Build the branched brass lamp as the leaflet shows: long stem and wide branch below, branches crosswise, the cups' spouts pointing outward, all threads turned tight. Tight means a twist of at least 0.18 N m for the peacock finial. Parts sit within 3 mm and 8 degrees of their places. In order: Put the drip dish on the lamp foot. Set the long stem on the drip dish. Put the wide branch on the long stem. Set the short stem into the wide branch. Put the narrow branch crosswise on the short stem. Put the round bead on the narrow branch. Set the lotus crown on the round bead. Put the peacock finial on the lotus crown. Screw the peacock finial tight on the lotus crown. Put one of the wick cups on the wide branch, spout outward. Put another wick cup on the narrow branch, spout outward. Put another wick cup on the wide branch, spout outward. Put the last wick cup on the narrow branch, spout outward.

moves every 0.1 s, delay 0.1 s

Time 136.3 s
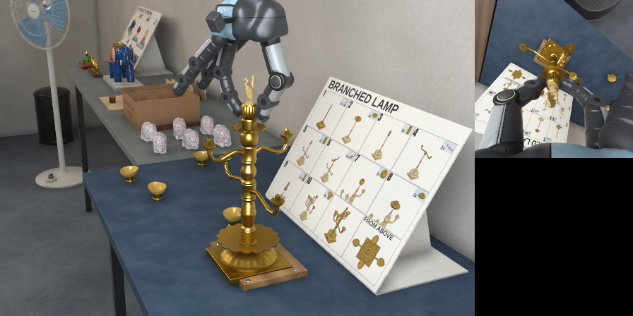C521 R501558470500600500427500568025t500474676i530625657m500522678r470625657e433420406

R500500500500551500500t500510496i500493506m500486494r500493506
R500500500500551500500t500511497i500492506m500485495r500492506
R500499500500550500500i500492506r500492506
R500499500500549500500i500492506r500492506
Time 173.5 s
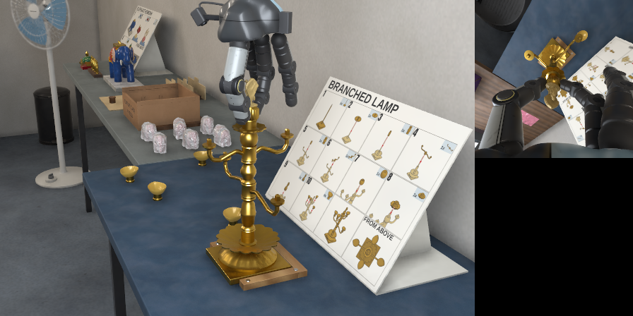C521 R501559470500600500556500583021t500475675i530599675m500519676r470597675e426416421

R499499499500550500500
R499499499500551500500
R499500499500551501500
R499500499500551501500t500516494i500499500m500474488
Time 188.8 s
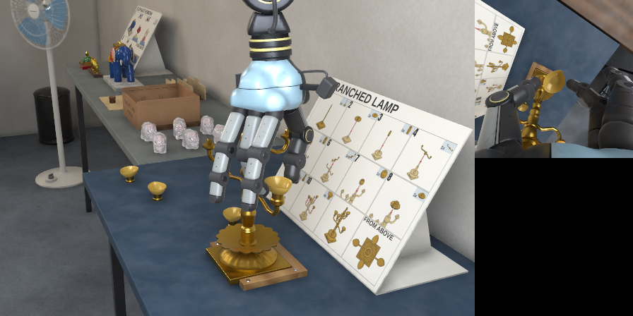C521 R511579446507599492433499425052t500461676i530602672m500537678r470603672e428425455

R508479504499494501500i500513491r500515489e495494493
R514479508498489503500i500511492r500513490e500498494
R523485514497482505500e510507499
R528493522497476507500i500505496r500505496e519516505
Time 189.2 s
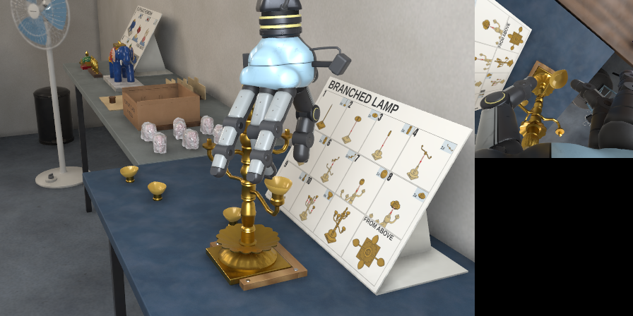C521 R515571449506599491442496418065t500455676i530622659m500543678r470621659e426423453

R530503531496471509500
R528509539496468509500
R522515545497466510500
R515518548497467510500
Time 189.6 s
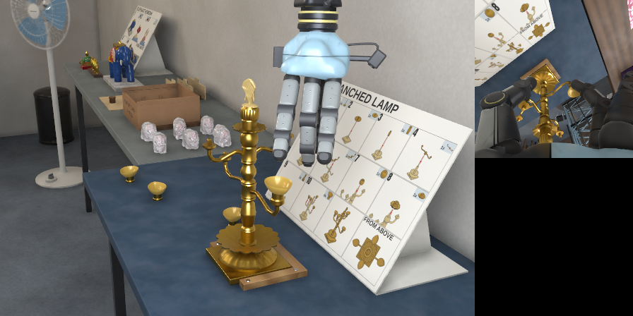C521 R527572462498599486482486403066t500455676i530625657m500543678r470625657e436432457

R508522549498468510500
R502525549499468510500
R494527546500469510500
R487528543500470509500
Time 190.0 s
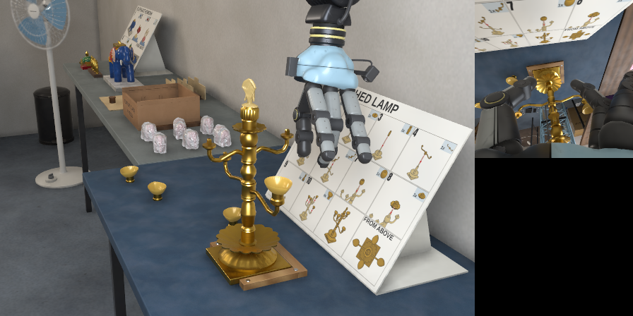C521 R529581482491598480531484406066t500455676i530625657m500543678r470625657e446445464

R478528539500472509500
R471528535501474508500
R466527529501476508500
R461526524501478507500e498505510
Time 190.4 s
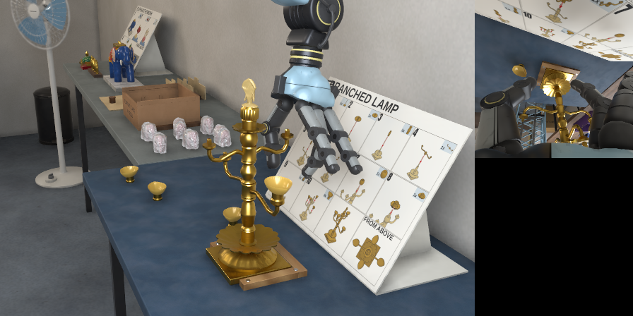C521 R520593497487596476566490426066t500455676i530625657m500543678r470625657e449454471

R457526520501481506500
R457526516501484505500
R462527512501487504500
R469528509501490504500
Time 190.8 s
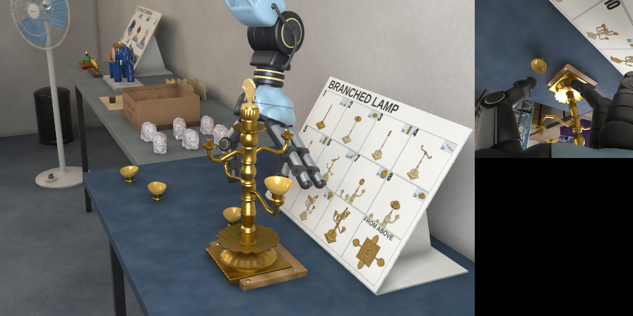C521 R503604505486595473584497446066t500455676i530625657m500543678r470625657e447455476

R480526504501494502500
R490521502501497501500
R497511501
hold
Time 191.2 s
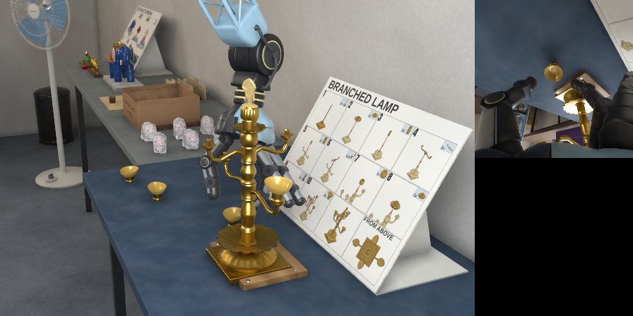C521 R495614507486595472588500453066t500455676i530625657m500543678r470625657e447459480

hold
hold
hold
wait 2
R500504499t500503500m500496500
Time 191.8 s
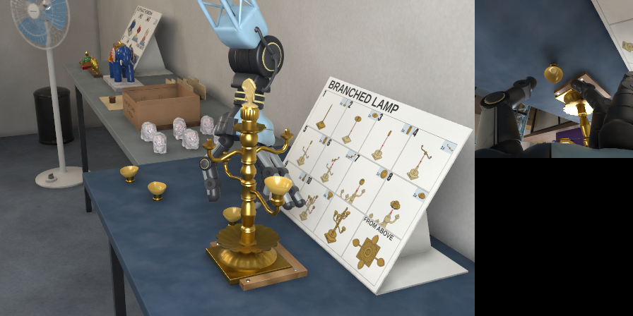C521 R495614507486595473588500453066t500455676i530625657m500543678r470625657e447459480

R500509499t500507500m500493500
R500513499t500510500m500490500
R500513500t500512500m500489500
R500510500t500512500m500489500
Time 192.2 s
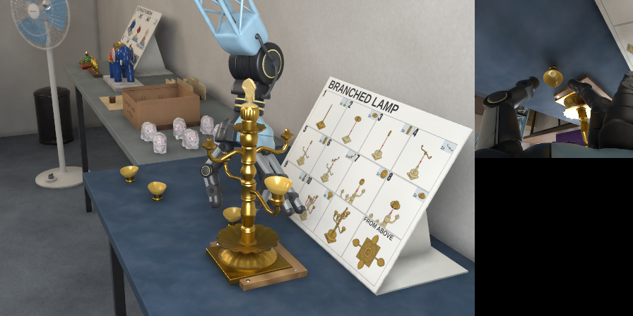C521 R496618507486595473588500453051t500461676i530625657m500536678r470625657e448461481

R499507499t500502500m500497500
R499504499t500505499i500498502m500491498r500496503
Rt500510497i500494505m500484495r500493506
Rt500513497i500490508m500480494r500492506
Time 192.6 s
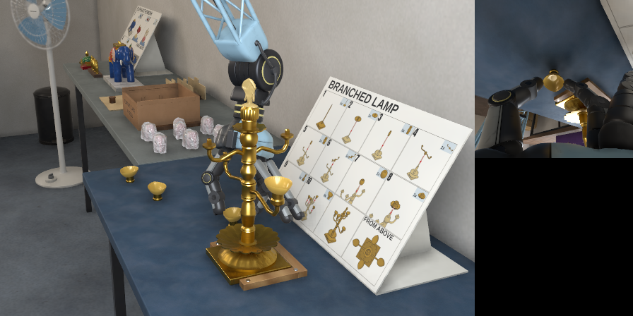C521 R495621507486595473588500453037t500468676i530624658m500528678r470622659e449464482

R500500500m500482494r500492506
Rt500513497i500492506m500482494r500492506
Ri500492505r500492505
Ri500492505r500492505
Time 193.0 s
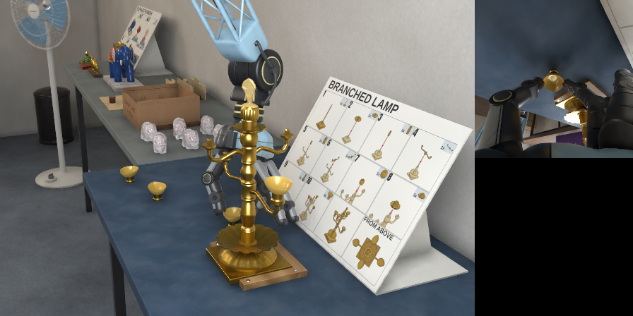C521 R495621507486595473588500453035t500469676i530613666m500527678r470613666e449464482

Ri500492505r500492505
Ri500492505r500492505
Ri500492505r500492505
R500499500r500491504
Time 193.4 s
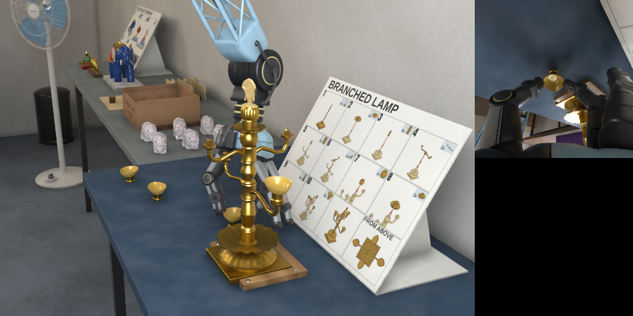C521 R495621507486595473588500453035t500469676i530603673m500527678r470603672e449464482

R501493500
R501484500500498500500
R503471500501494501500
R506461501503489501500
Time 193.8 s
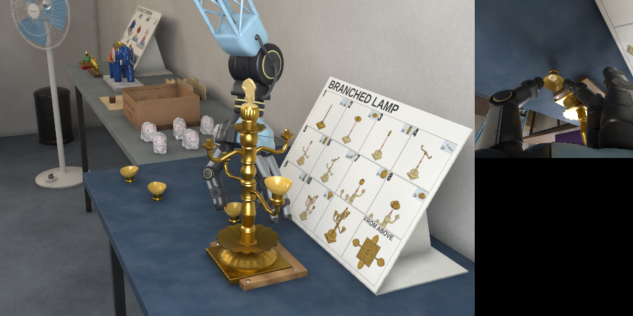C521 R496617507486595473589500455035t500469676i530599675m500527678r470595676e448462481

R512454501506481501500
R516452500507473502500e496468468
R519453497507468502500
R521457495507466501500
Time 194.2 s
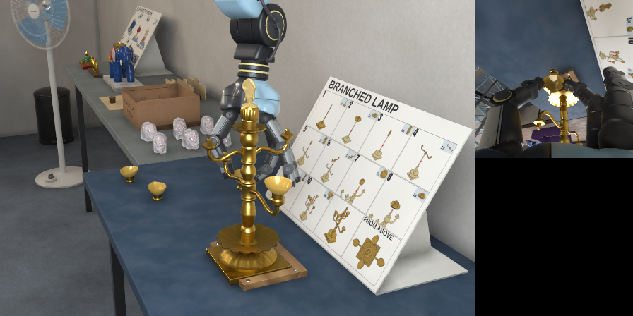C521 R501598507492597477599504484035t500469676i530599675m500527678r470595676e445449472

R520460493507465500500
R520463491506464500500
R521466489505464500500
R522468488504464499500
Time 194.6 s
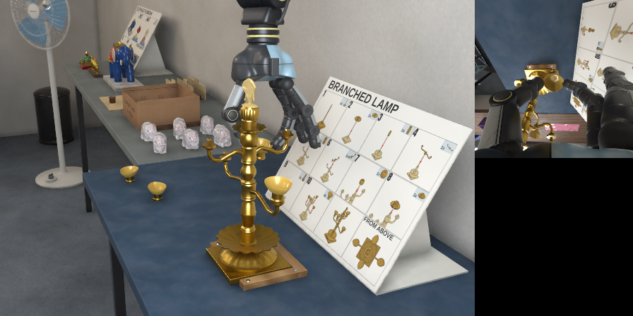C521 R509582504502599485594504535035t500469676i530599675m500527678r470595676e443439458

R520469487504465498500
R518470485503465498500
R516473483502464497500
R514475483501464496500e494485464
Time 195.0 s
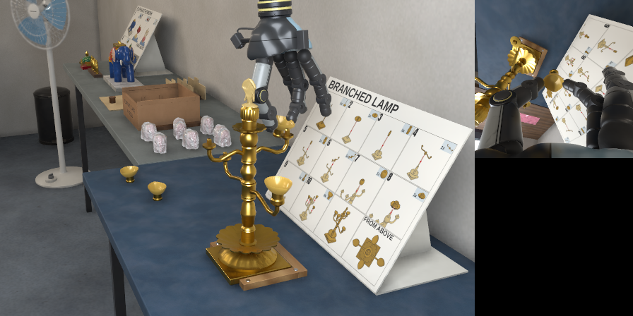C521 R518569499510599493564499577035t500469676i530599675m500527678r470595676e442432444

R508476480500465494500e491484463
R503477477500465493500e486482463
R498479472499465493500e480479464
R493482469499467493500
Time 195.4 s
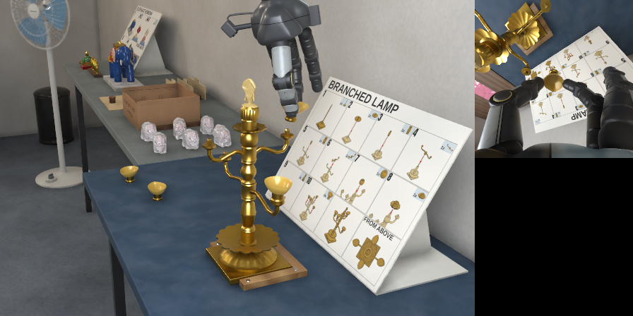C521 R521560490521598501518495598035t500469676i530599675m500527678r470595676e438425429

R491487470498472493500
R490493473498478493500
R493502482499485495500
R495508489499491498500
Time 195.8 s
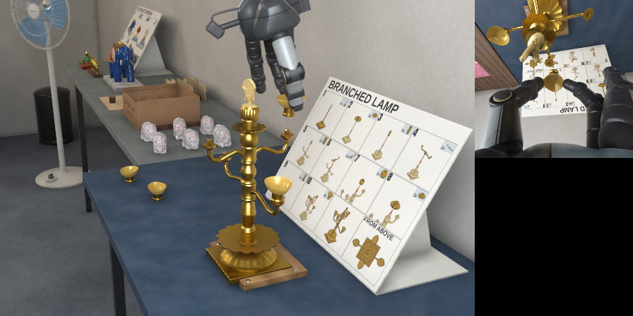C521 R518555479529595508480498598035t500469676i530599675m500527678r470595676e429417417

R498508495
hold
hold
hold
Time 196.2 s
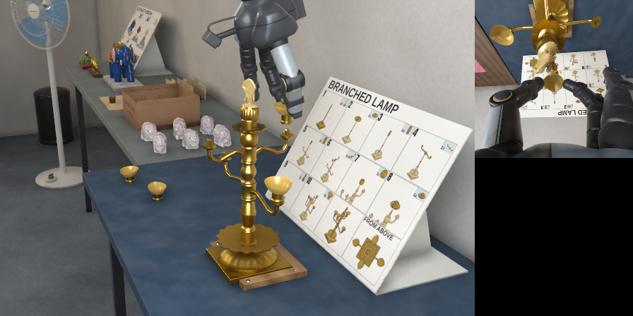C521 R517557477529595508474499597035t500469676i530599675m500527678r470595676e428417415

hold
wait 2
R501503499500500499500
R501506498499499498500
R501508499
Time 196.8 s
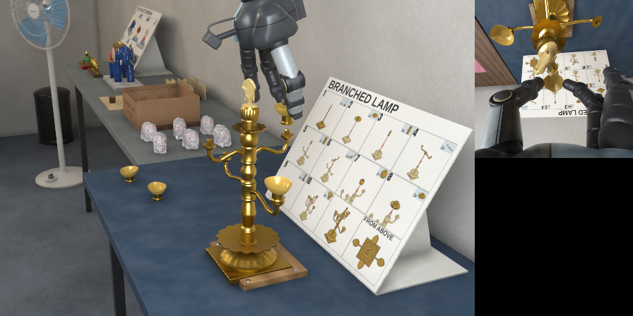C521 R517558477530595508475500597035t500469676i530599675m500527678r470595676e428417415

R500508500
R500508500
R500507499
R500504500
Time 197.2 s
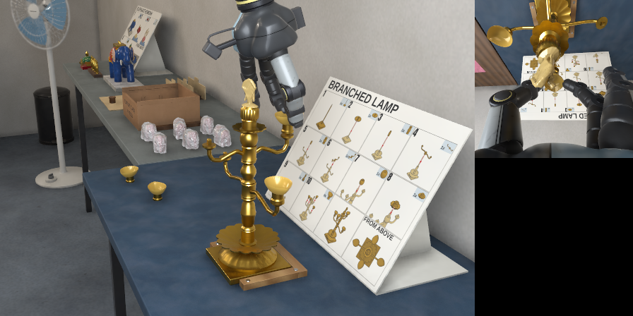C521 R517562477531595508474501597035t500469676i530599675m500527678r470595676e430418417

hold
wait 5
R500500500t500506498m500491497
R500501500t500501500m500499500
Rt500499500m500501500
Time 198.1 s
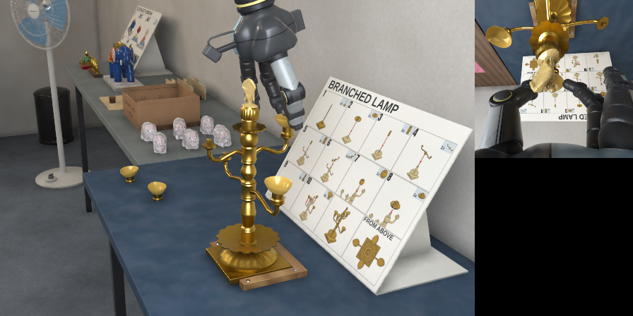C521 R517562477531595508474501597035t500469676i530599675m500528678r470595676e430418417

Rt500499500
Rt500499500
Rt500499500i500502499m500501500r500502499
Rt500495500i500503498m500505500r500504498
R500499500t500490500i500513492m500510500r500516492
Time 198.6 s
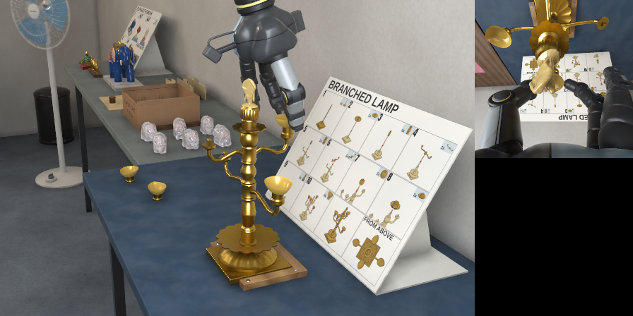C521 R517563477531595508474501597040t500467676i530599675m500530678r470596675e430418417

R500492501t500488500i500518488m500511500r500520489
R499484504t500489500i500518487m500511500r500516490
R498479512500502501500i500513490r500513490
R497479521500503502500i500508493r500510492
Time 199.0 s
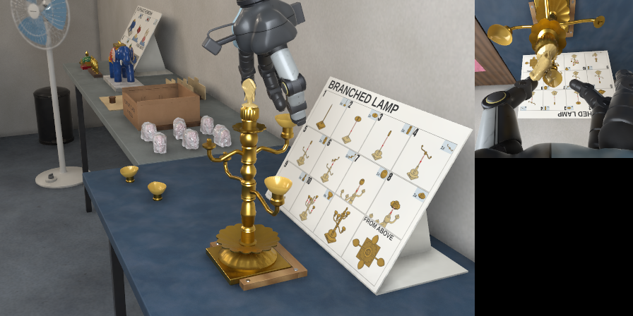C521 R517558478531595508474501597064t500455676i530618663m500542678r470615664e429417417

R494485535499505503500
R489493544499507504500i500502498
R482503547499509505500i500502499
R475511544500511504500r500501499e507508528
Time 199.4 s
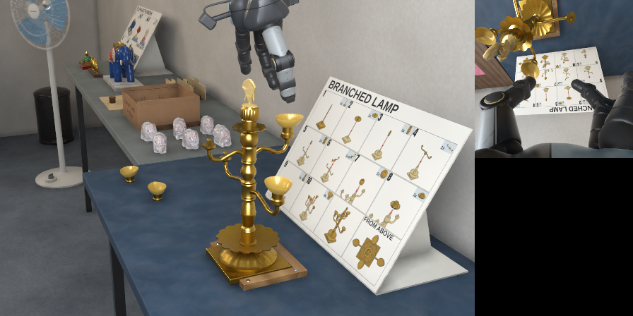C521 R513554493527596505482500598069t500453676i530624657m500545678r470624658e428417423

R470517539501512504500e505507528
R465522534501511503500e502507529
R464526530501511503500
R463528527501511503500
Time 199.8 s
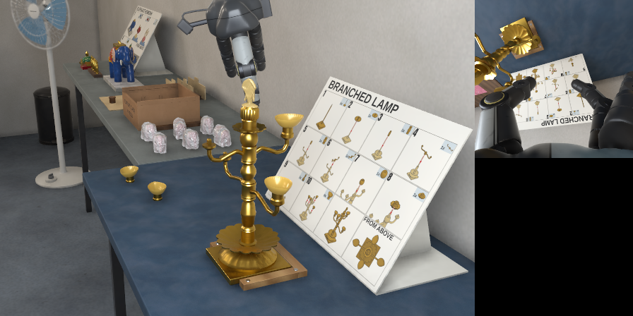C521 R501561508522597501499499600069t500453676i530625657m500545678r470625657e430420435

R463529525501511503500
R463530524501511503500
R463531524501511503500
R464532523501511503500
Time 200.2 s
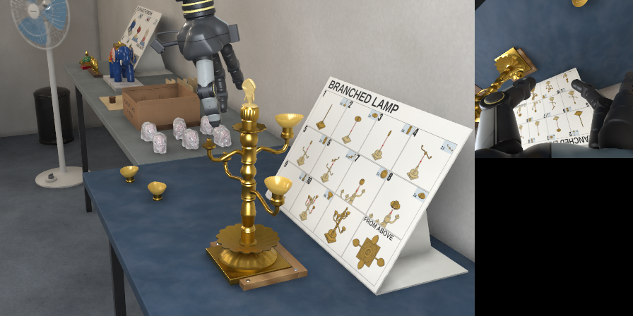C521 R485573518518598499515498599069t500453676i530625657m500545678r470625657e430423447

R464533522500510503500
R464533522500510503500
R465533522501510502500
R465534522501510502500
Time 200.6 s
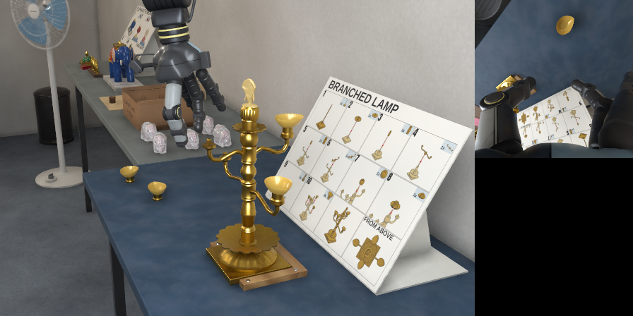C521 R471587528514599497530499595069t500453676i530625657m500545678r470625657e430429461

R466535520500510502500
R468537520500510502500
R473537517500508502500e501524531
R480536513500506502500
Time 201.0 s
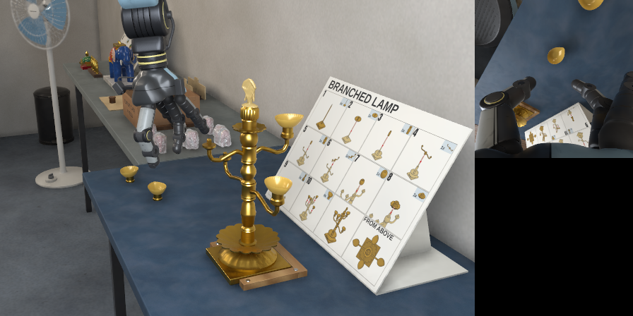C521 R457602536511599495544500590069t500453676i530625657m500545678r470625657e428437476

R488530508501504501500
R494522504
R498511500
hold
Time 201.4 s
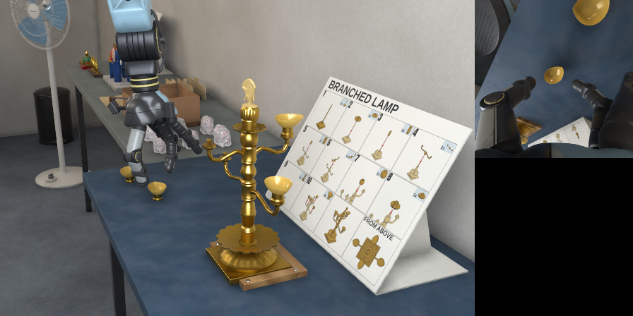C521 R452614539509599495548500587069t500453676i530625657m500545678r470625657e429445485

R500500499
hold
hold
hold
hold
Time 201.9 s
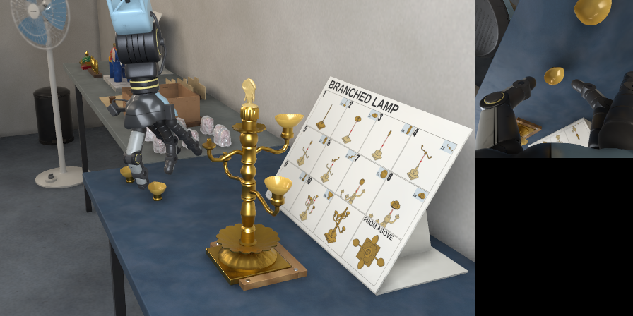C521 R452614539509599495548500588069t500453676i530625657m500545678r470625657e429446486

R500504501t500504500m500497500
R501509501t500507500m500493500
R501512500t500510500m500490500
R501513500t500511500m500489500
R501511500t500512500m500488500
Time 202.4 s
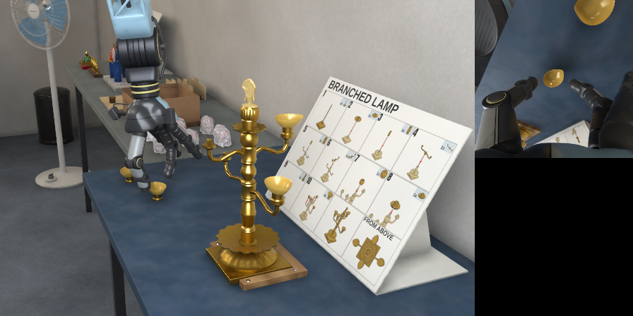C521 R453617540509599495548500588057t500459676i530625657m500539678r470625657e430448487

R501508500t500502499m500497499r500499501
R500504499t500506499i500497502m500491498r500496504
Rt500511497i500493506m500484495r500493506
R500500500t500514497i500493506m500481495r500493506
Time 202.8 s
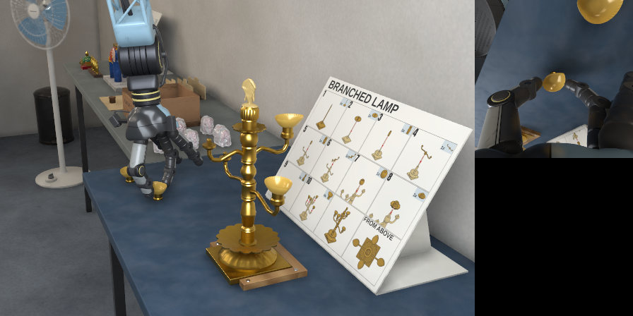C521 R453621539509599495548500588041t500466676i530624658m500530677r470624658e431450489

Ri500492506r500492506
Ri500492506m500482495r500492506
Ri500492506r500492506
Ri500492505r500492505
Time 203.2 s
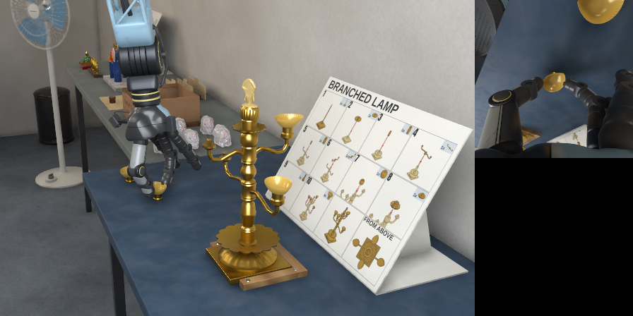C521 R453621539509599495548500588037t500468676i530614665m500528677r470614666e431450489

Ri500492505r500492505
Ri500493504r500494504
Ri500492504r500494504
R500499500
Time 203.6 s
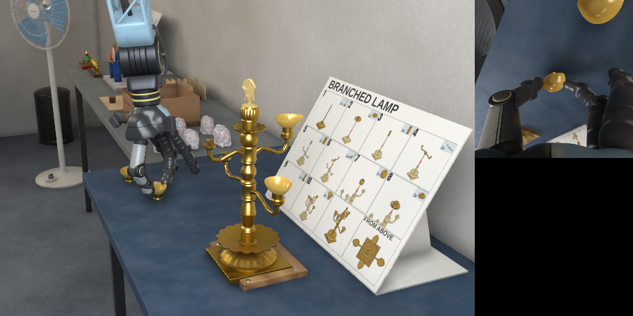C521 R453621539509599495548500588037t500468676i530605672m500528677r470605672e430450489

R500492499i500494503r500499500
R501482498i500495502
R505470494
R510461488r500497501
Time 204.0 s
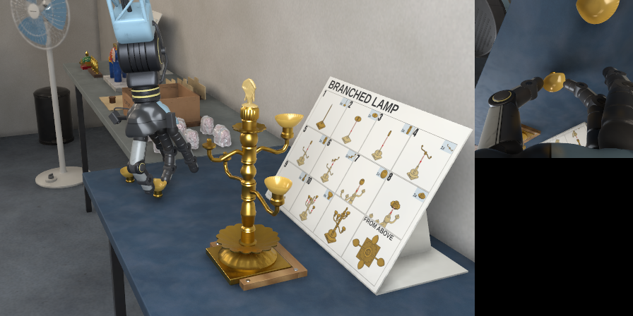C521 R453617539509599495548500588037t500468676i530597675m500528677r470602674e430448487

R517457480
R523457473r500496502
R527461468r500495502e508475455
R529463466e508478454
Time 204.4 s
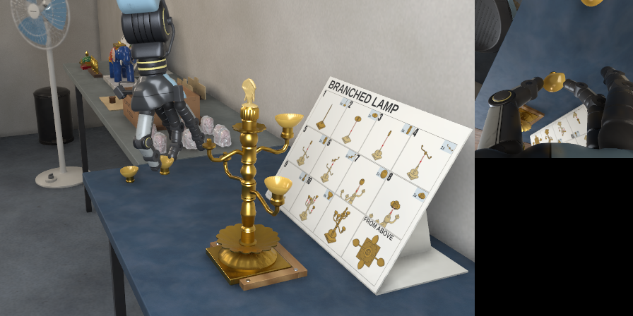C521 R459601532510599496548499588037t500469676i530595676m500528677r470599675e429436474

R531465464500500502500e506480456
R531466463e502482459
R532468463e501484461
R532470463e500486462
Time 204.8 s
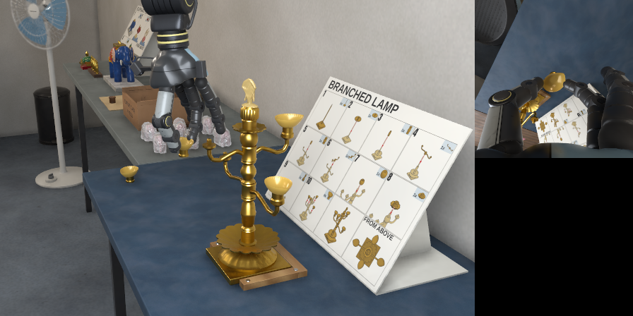C521 R471586518508600496548499588037t500469676i530595676m500528677r470595676e431427456

R532471463
R531474464500501501500
R527481469
R522490475
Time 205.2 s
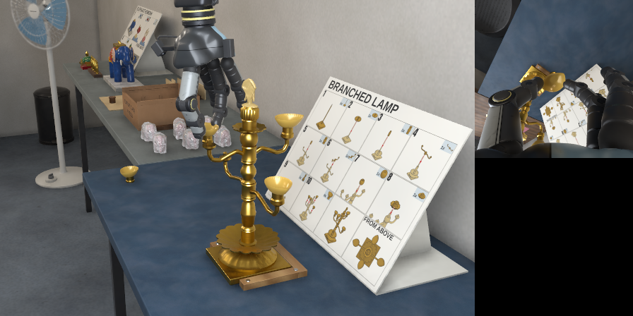C521 R484574502508600496548500588037t500469676i530595676m500528677r470595676e431422441

R513501484
R507509491
R503509497
hold
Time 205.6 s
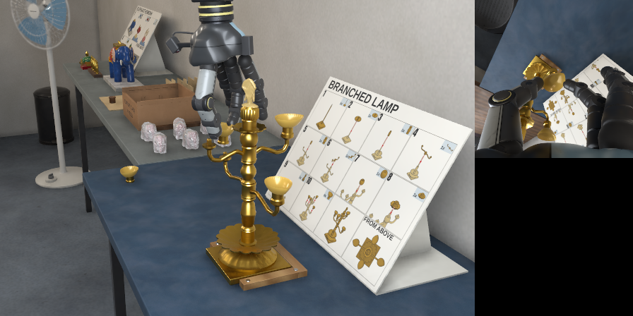C521 R491573495507600496549500587037t500469676i530595676m500528677r470595676e432422436

hold
hold
hold
hold
hold
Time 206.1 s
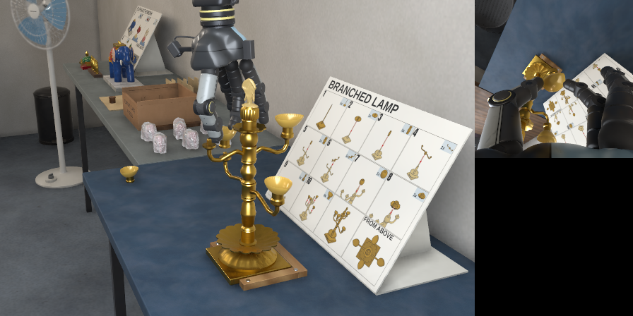C521 R491574495507600496549500587037t500469676i530595676m500528677r470595676e433422436

R500502499500501499500
R500505499500502498500
R500507499
R499508500
R500508499
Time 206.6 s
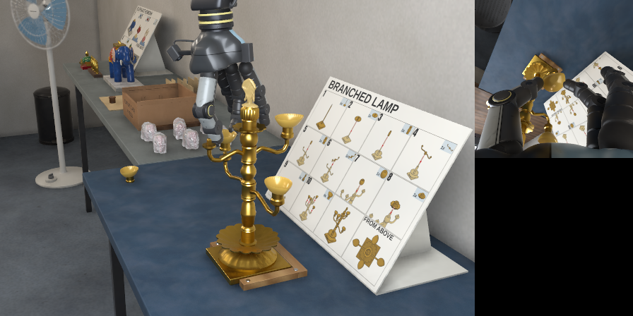C521 R491576494509600496550499586037t500469676i530595676m500528677r470595676e433422438

R500507500
R500505500
hold
hold
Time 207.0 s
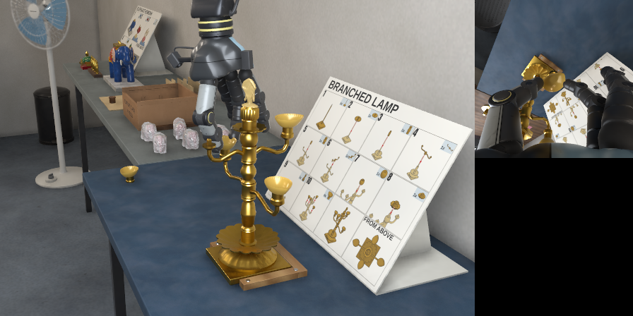C521 R491579494509600496550499587037t500469676i530595676m500528677r470595676e434424439

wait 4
Rt500506499m500491498
R500501500t500501500m500499500
Rt500499500m500501500
hold
Rt500499500
Rt500499500m500501500
Rt500495500i500502499m500505500r500502499
R500498500t500490500i500515492m500510500r500515492
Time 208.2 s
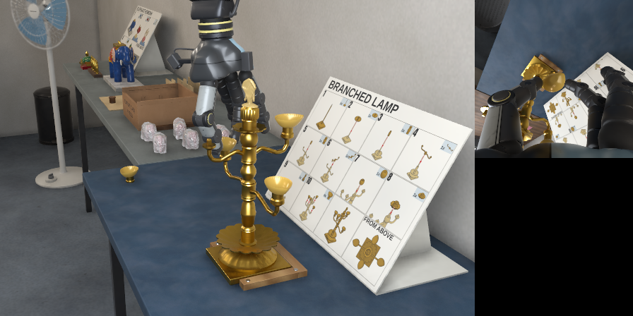C521 R491579494509600496550499587041t500466676i530595676m500531678r470595676e434424439

R499492501t500488500i500520489m500511500r500517491
R497484502500499500500t500491500i500519488m500509500r500516490
R493482507500496500500i500514490m500505500r500515489
R489484512501492500500t500498500i500510492r500513490
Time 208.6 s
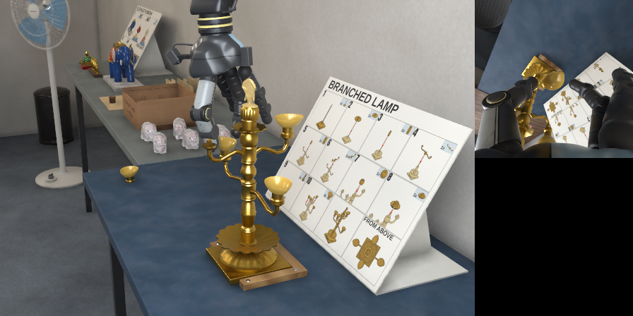C521 R491576495509600496550499587062t500456676i530613666m500542678r470611668e433422438

R484492518503488501500i500507494
R480499522504485501500r500505496
R477504525505483501500i500502498
R475507527506482500500
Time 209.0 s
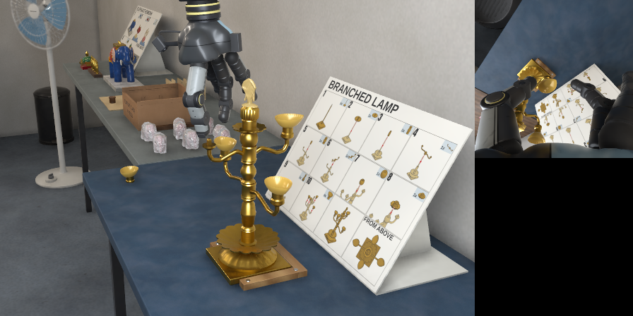C521 R485572501509600500536497593066t500454676i530623658m500544678r470623658e430420437

R475509526507482500500e508504496
R476510526507482500500e511506495
R476512526508482500500
R476512526508482499500
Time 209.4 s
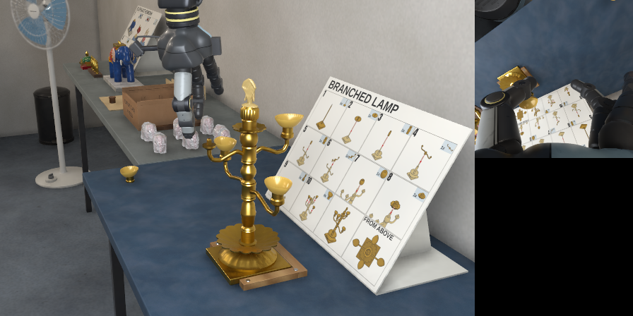C521 R474576513507599511510488599066t500454676i530624657m500544678r470625657e432422436

R476512526508482498500
R476513527507482497500
R476514528507482497500
R475515527506483496500
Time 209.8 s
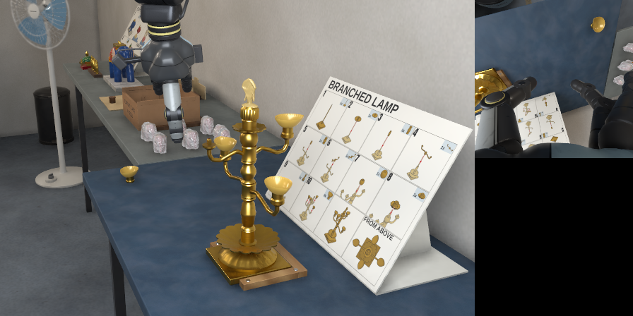C521 R465581524506597522484479596066t500454676i530624657m500544678r470625657e436425438

R476516527506483495500
R476516528505482494500
R476516528503482494500
R476517528501483493500e490507537
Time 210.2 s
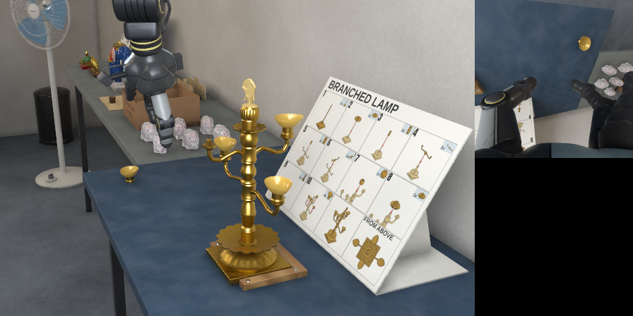C521 R455587536505595531459474587066t500454676i530624657m500544678r470625657e436428448

R476517528499483492500e486507540
R476517527498483491500e484508541
R478517526497484491500e483509541
R479518526495484491500e481511542
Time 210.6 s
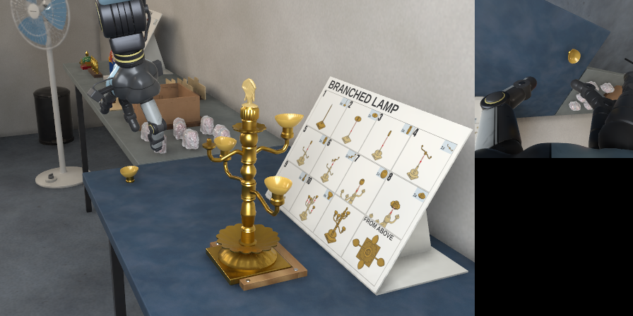C521 R445594548507594532436480574066t500454676i530624657m500544678r470625657e432432463

R479518527495484491500e479512542
R479521527495484491500e480515541
R482524523496486492500e481517540
R485527519497488494500e482519538
